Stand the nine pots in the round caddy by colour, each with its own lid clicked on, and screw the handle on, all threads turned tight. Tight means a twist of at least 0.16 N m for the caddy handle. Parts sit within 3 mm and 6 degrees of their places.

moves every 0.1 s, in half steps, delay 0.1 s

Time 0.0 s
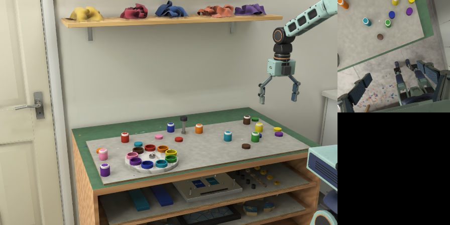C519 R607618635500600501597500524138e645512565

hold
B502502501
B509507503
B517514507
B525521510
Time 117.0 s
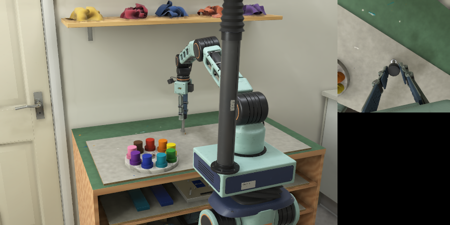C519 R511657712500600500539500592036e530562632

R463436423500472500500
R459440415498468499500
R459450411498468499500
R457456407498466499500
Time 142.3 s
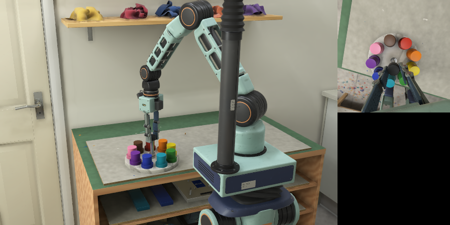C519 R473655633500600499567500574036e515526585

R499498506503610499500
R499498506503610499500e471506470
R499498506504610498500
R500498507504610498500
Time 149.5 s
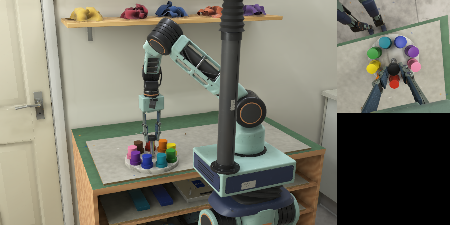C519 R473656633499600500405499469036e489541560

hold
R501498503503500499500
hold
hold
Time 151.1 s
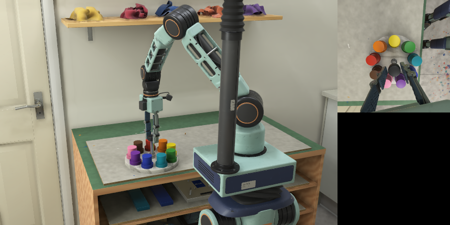C519 R473656634500600500564500423046e502530572

R501500498500396500500
R500500500497396501500
R500500500498398499500
R500500500500398500500
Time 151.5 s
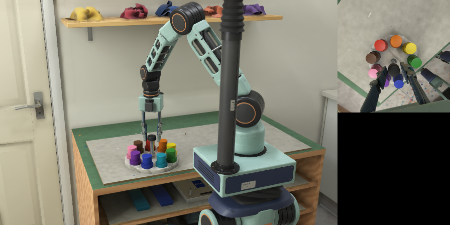C519 R473656634500600500600500491046e507528577

R498500499499396502500
R500500500497398501500e518494521
R500500500500396500500
R500500500500396500500
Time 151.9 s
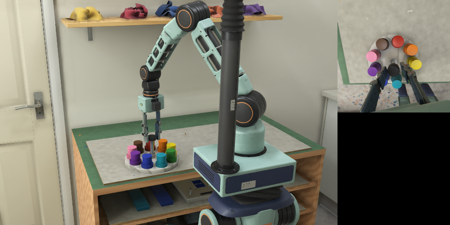C519 R473656634500600500577500564046e512526582

R500500500498396499500
R500500500497398501500
R500500500499398502500
R501500498499412502478
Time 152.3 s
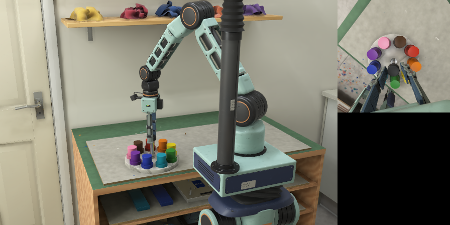C519 R473656634500600500509500600046e517526587

R501500498500486500500
R500502500501564498500
R500500500501600498500e474502474
R500500500500608500500
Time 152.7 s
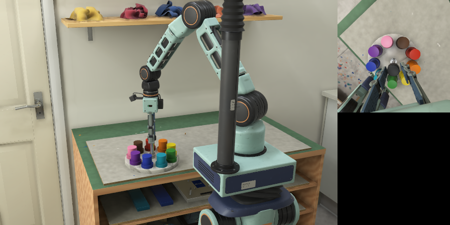C519 R473656634500600500515500599046e518526588

R500500500502608501500
R501500503503606499500
R501500503501606498500
R501500503501608498500
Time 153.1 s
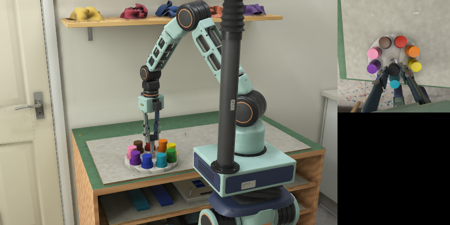C519 R473656633500600499587501549036e512526582

R501500503503606499500
R501500503502604497500
R501500503502606497500e470512469
R501500503502606497500
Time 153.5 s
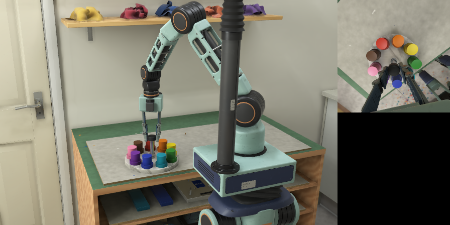C519 R473656633499600499598501480036e508527578

R501500503502608497500
R502500504501606498500
R502500504501606498500
R501500503501602498500
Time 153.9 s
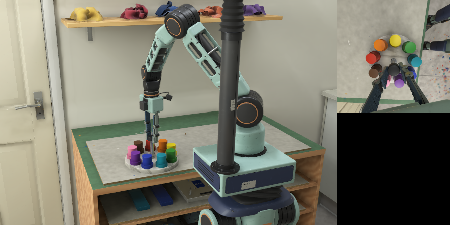C519 R473656633499600500554500416036e503530573

R501500503501584498500e471518475
R502500504501560498500
R502500504501550498500
R502500504501548498500
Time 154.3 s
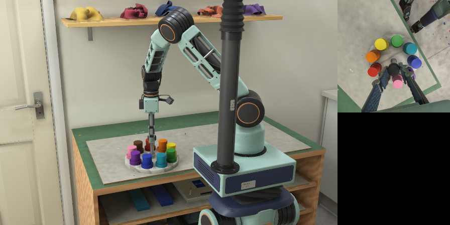C519 R473656633499600500498500400036e498533568

R502500504501548498500
R502498504501548498500
R502498504501548498500
R502498504501548498500
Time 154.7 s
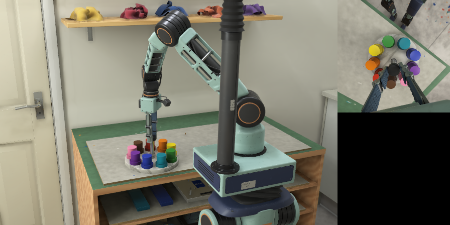C519 R473656633499600500463500407036e495535565

R501498506501548498500
R501498506501550498500
R501498506501550498500
R501498503501548498500
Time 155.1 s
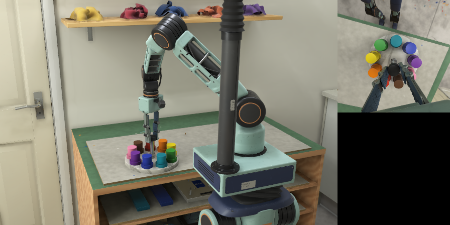C519 R473656633500600500432500427036e492537563

R501498503503536499500
R500500500500494500500
hold
hold
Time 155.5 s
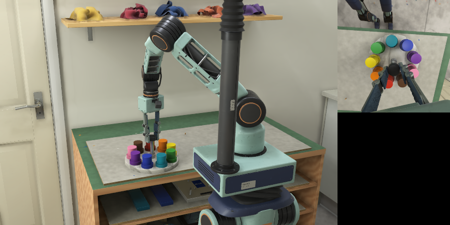C519 R473656633500600500423500436036e491538562

hold
hold
R500500500500498500526
hold
hold
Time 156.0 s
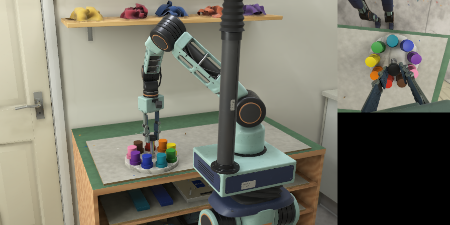C519 R473656633500600500424500435042e491538562

hold
hold
hold
R500498500
R500482500
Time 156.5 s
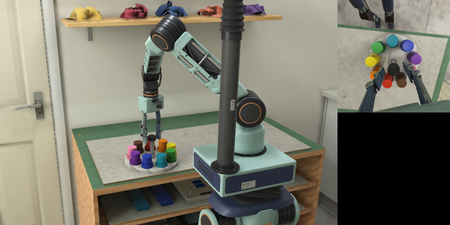C519 R473656633500600500424500435062e491538562

R500464500
R506454494
R515452488
R537462467
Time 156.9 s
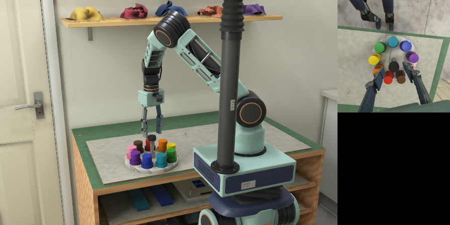C519 R474648633500600500424500435062e494535560

R561476444
R575484429
R578488428
R567494438
